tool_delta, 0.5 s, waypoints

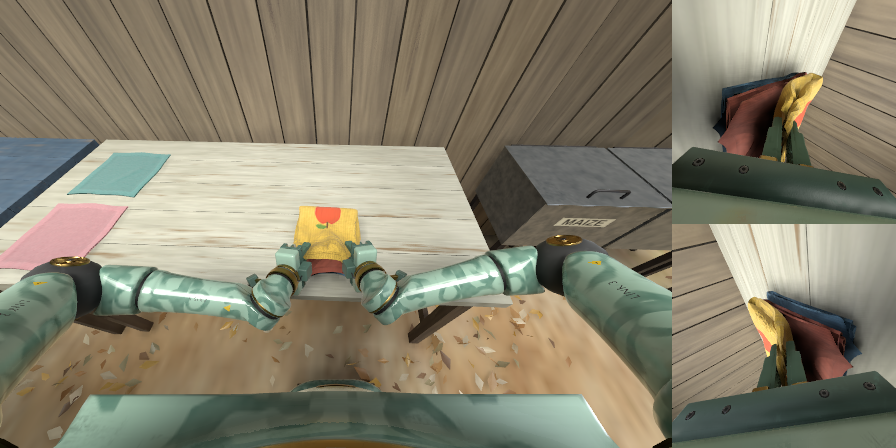R 36 524 326, -28 46 84, -1 88 -48, 8. L -81 521 320, 25 45 86, -2 -88 47, 8. Base. Head 0 52. Camera 1379, 0 79 61, 100 0 0

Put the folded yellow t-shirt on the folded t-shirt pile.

R501507501500500500496 L499493501500500500497 B500500500 E502498
